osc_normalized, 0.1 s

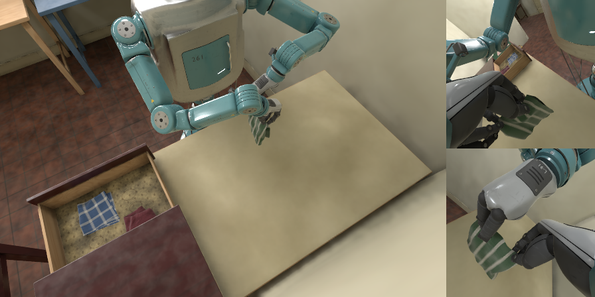R 450 67 257, 0 -1 -100, 1 100 -1, 0, tips 14 35 124, 22 48 125, 4 50 125. L 365 68 258, 0 0 -100, 1 100 0, 0, tips 14 -35 125, 21 -50 125, 4 -51 125. Base. Camera 826 -297 1005, -42 20 -89, 49 87 -3

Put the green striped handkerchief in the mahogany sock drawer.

[0.000, 0.000, 0.000, 0.000, 0.000, 0.000, 1.00, 0.000, 0.000, 0.000, 0.000, 0.000, 0.000, 0.000, 0.000, 0.000, 0.000, 0.000, 0.000, 0.000, 0.000, 0.000, 1.00, 0.000, 0.000, 0.000, 0.000, 0.000, 0.000, 0.000, 0.000, 0.000, -0.014, -0.145, -0.001]
